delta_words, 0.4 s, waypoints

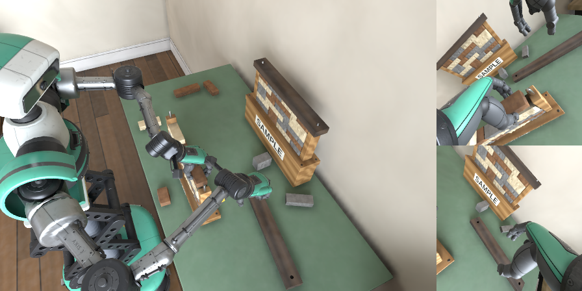R 99 797 448, 0 100 -1, 76 0 65, 64, tips 15 7 124, 24 87 126, 7 87 125, -10 40 66, -22 39 60. L -68 841 555, -1 100 -1, -92 -1 -39, 38, tips 15 -20 124, 24 -72 125, 6 -72 125, -10 -43 56, -22 -42 51. Base. Camera 1837, 0 78 63, 100 0 0

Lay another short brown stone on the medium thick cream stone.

R right 0 open 1t500500500i500501499r500500500l500500500 L right 3 down 15 near 7 tipright 1 close 15t504462487i498520495m499518494r500500500l500500500 B500500500
